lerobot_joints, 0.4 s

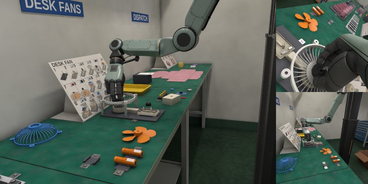R joints 2 20 72 36 -100 -99, 554 97 873, 0 -1 -100, -19 98 -1, 33, tips 19 28 148, 31 80 150, 9 82 150, -13 50 71. Torso joints 782. Base. Camera 88 969 1156, 38 -89 -25, -93 -37 -6
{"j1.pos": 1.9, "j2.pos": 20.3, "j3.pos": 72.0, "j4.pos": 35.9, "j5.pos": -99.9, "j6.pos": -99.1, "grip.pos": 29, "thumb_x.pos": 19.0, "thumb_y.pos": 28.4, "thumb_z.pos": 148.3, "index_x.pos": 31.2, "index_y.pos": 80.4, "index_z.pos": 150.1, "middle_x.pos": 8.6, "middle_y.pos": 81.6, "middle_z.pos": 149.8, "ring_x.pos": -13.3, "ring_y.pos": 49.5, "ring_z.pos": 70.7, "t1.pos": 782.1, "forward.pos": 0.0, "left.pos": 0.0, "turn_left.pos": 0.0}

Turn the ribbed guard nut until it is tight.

{"j1.pos": 2.6, "j2.pos": 7.1, "j3.pos": 90.0, "j4.pos": 33.1, "j5.pos": -80.1, "j6.pos": -64.3, "grip.pos": 16, "thumb_x.pos": 20.5, "thumb_y.pos": 40.4, "thumb_z.pos": 145.7, "index_x.pos": 30.0, "index_y.pos": 72.8, "index_z.pos": 148.2, "middle_x.pos": 8.3, "middle_y.pos": 75.7, "middle_z.pos": 147.9, "ring_x.pos": -13.3, "ring_y.pos": 50.5, "ring_z.pos": 67.7, "t1.pos": 782.1, "forward.pos": 0.0, "left.pos": 0.0, "turn_left.pos": 0.0}
